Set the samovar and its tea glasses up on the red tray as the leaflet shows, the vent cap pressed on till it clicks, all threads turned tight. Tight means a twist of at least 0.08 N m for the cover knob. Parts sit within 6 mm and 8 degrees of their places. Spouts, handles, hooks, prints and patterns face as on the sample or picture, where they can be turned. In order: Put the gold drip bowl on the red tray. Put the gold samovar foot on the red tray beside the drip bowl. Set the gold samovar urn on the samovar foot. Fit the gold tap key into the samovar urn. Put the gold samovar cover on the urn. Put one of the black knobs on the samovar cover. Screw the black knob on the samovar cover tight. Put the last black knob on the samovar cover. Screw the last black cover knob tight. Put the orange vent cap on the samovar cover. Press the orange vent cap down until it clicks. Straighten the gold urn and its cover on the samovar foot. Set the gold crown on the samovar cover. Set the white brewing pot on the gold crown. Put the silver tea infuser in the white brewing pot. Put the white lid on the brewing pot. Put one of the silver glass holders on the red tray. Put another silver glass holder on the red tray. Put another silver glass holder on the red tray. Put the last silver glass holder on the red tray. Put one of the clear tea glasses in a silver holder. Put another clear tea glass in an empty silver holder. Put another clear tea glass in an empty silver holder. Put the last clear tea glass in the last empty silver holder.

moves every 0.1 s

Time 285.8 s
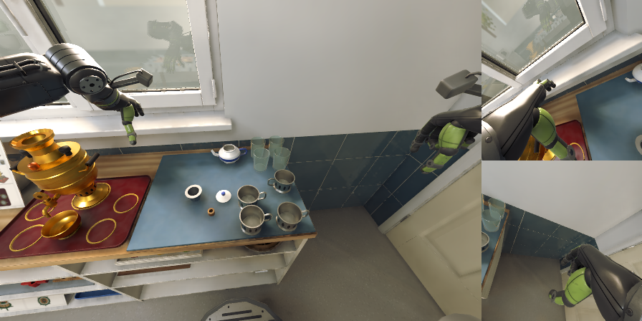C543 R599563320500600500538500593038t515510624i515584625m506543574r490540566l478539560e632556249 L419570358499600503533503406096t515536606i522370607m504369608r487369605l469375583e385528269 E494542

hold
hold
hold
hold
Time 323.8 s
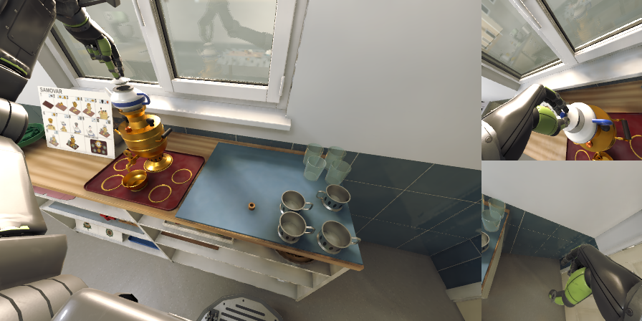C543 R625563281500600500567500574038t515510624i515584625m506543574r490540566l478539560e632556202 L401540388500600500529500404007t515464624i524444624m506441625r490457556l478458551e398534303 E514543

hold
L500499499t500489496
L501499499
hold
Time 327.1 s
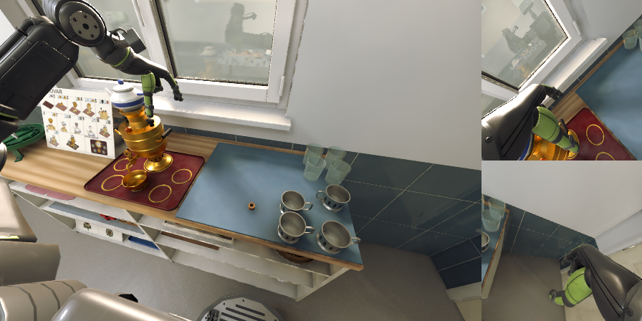C543 R625563281500600500567500574038t515510624i515584625m506543574r490540566l478539560e632556202 L445555362500600503455503411096t515510624i524397625m506396625r490460566l479461559e386545294 E514543

L539515476499525499500e501503502
L538515477499525500500e503505505
L538517477499525500500e505505507
L538518477499524499500
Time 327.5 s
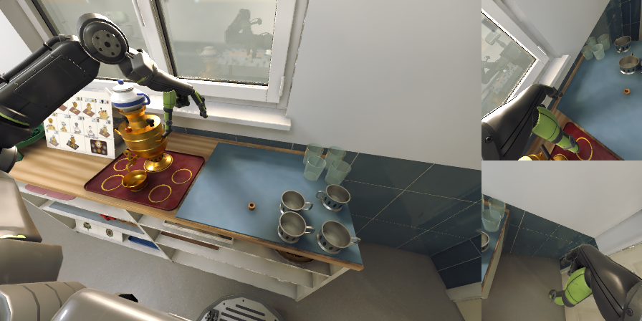C543 R625563281500600500567500574038t515510624i515584625m506543574r490540566l478539560e632556202 L462562352501600502425502434096t515510624i524397625m506396625r490460566l478461559e387547296 E514543

L538518477500524499500
L537518477500525500500
L536519477499525500500
L536520478499524500500
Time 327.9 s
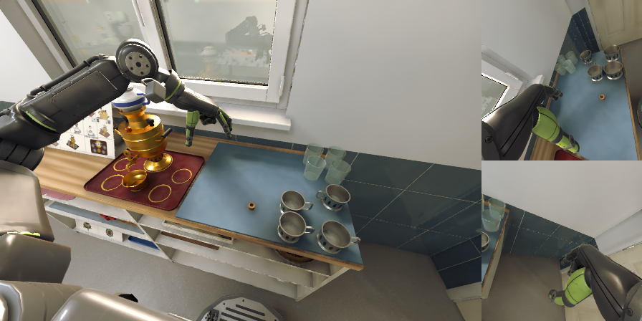C543 R625563281500600500567500574038t515510624i515584625m506543574r490540566l478539560e632556202 L478570343501600501406501465096t515510624i524397625m506396625r490460566l478461559e392549302 E514543

L536521478500524499500
L536522477500524499500e520506517
L535522477500524500500
L535522478500524500500
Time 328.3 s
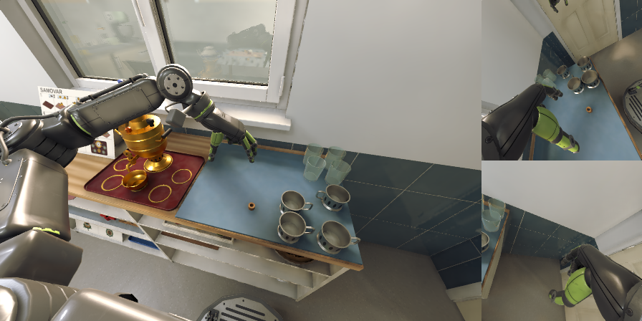C543 R625563281500600500567500574038t515510624i515584625m506543574r490540566l478539560e632556202 L494580333501600500400501501096t515510624i524397625m506396625r490460566l478461559e401553309 E514543

L535523478500524500500
L535523478500524500500
L535524478500525500500
L534524479500525500500e538513516
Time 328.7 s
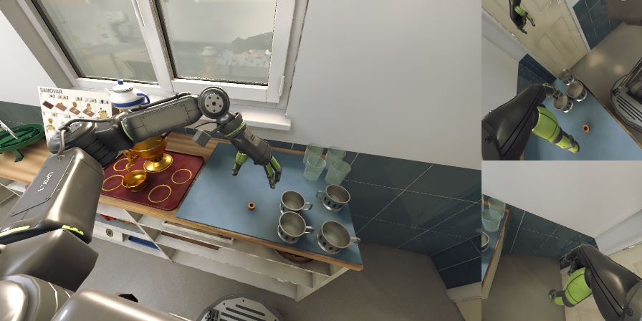C543 R625563281500600500567500574038t515510624i515584625m506543574r490540566l478539560e632556202 L507589325500600500405500532096t515510624i524397625m506396625r490460566l478461559e415559318 E514543

L534525478500524500500e541512514
L533524478500524500500e544511512
L534524477500524500500
L537527476500521500500
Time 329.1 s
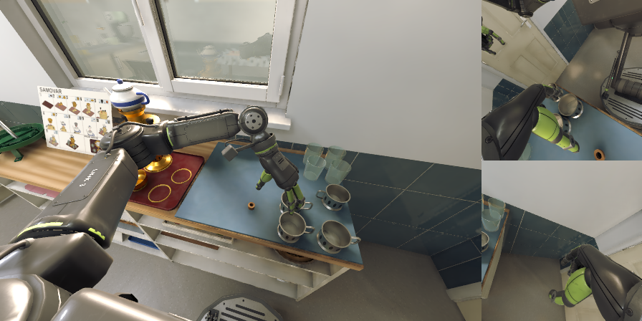C543 R625562281500600500567500574038t515510624i515584625m506543574r490540566l478539560e631556202 L525601315499600500426500567096t515510624i524397625m506396625r490460566l478461559e433563323 E514543

L539528475500518500500
L533528478500511500500
L522524484501505499500
L510514492
